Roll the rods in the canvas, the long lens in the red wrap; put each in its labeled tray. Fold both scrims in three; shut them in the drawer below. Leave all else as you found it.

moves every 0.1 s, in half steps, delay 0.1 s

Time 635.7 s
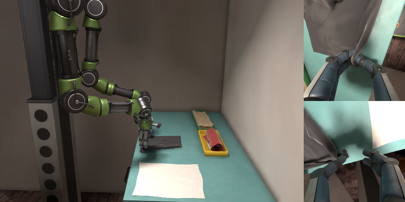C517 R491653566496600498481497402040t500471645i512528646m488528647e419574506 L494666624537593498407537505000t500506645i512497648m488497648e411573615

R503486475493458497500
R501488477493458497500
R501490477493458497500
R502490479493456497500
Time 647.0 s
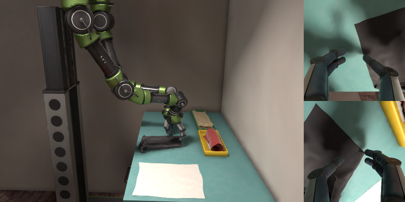C517 R537663601518597484573476436049t500466645i512533646m488533647e463577567 L528665637506599513460515410041t500529646i512472646m488472646e448588656

R500520498 L497524497
R498510498
L498504498
hold
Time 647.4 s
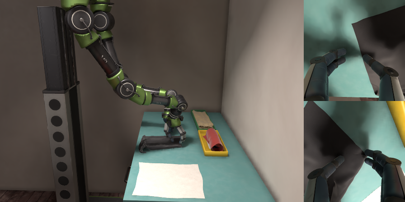C517 R537666601519597484573475436049t500466645i512533646m488533647e465577568 L528668637506599513460515410040t500529645i512472647m488472646e449587656

hold
hold
hold
L498502500
L498504500
hold
L498502500
Lt500502501
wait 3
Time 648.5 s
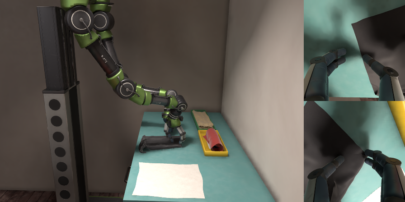C517 R537666601519597484573475436049t500466645i512533646m488533647e465577568 L528668637506599513460514410040t500529645i512472647m488472646e449587656

R500500500
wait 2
R499500494
R501502487 Lt500502501
R502502481
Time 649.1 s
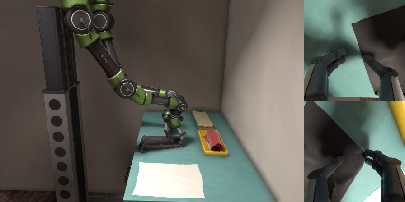C517 R537667600519597484573475436049t500466645i512533646m488533647e465577567 L528668637506599513460514410040t500529645i512472646m488472646e449587656

R504502479
R503500477
R505500476
R505502476
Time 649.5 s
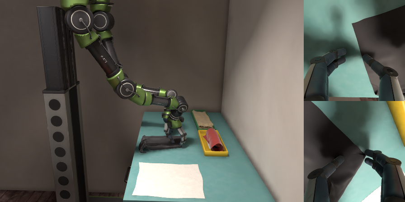C517 R538667597519597484573476436049t500466645i512533646m488533647e465577566 L528668637506599513460514410040t500529646i512472647m488472646e449587656

R505502476 Lt500503500
R503502477
R503500477t500500501
R503498477
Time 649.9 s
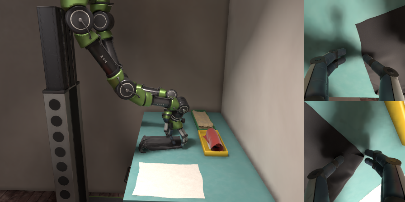C517 R539667593518597484573476436050t500466645i512533646m488533647e465577565 L528668637506599513460514410040t500529645i512472646m488472646e449587656

R503498475
R502498479
Lt500502501
hold
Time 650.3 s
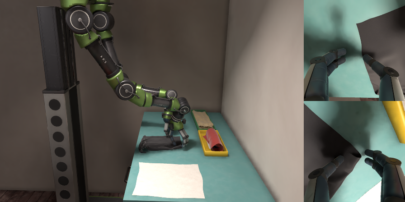C517 R540667590518597484573476436050t500466646i512533646m488533647e465577563 L528668637506599513460514410040t500529645i512472647m488472646e449587656

hold
L498504500
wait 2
R500500498t500499499
R502500489 L498502500
R504498481
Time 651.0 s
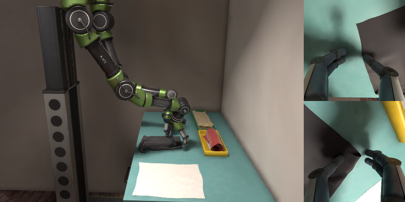C517 R540667589519597484573476436050t500465645i512533646m488533647e465577563 L528668637506599513460514410040t500529645i512472647m488472646e449587656

R505498476
R505496474
R505498474t500501500
R504498472
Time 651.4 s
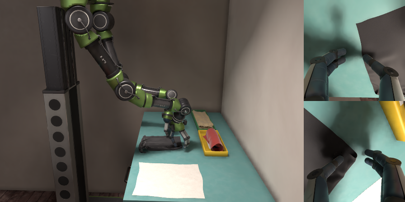C517 R541667585519597484573476436051t500465645i512533646m488533647e465578561 L528668637506599513460514410040t500529645i512472647m488472646e449587656

R504500472
R504500472
R504500472
R504500472
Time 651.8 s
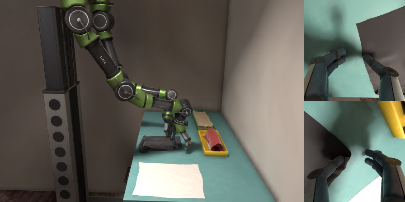C517 R542667581519597484573476436050t500466645i512533646m488533647e466578560 L528668637506599513460514410040t500529645i512472646m488472646e449587656

R506500472
R506500472
R506500472
R504500472
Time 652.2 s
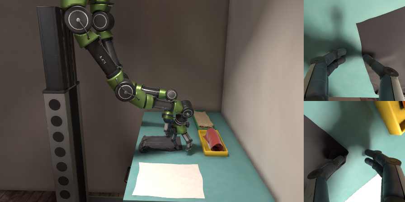C517 R543667576519597484573476436050t500466645i512533646m488533647e466577558 L528668637506599513460514410040t500529645i512472647m488472646e449587656

R504500472
R504502472
R506502472
R506500472t500500501 Lt500501501
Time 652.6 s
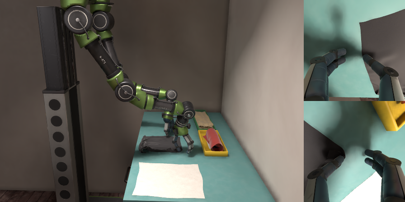C517 R544667571519597484573476436050t500466645i512533646m488533647e467577556 L528668637506599513460514410041t500529646i512472647m488472646e449587656

R504498472
R502498473 L496504501
R502498473
R503498475t500501500 L496504501
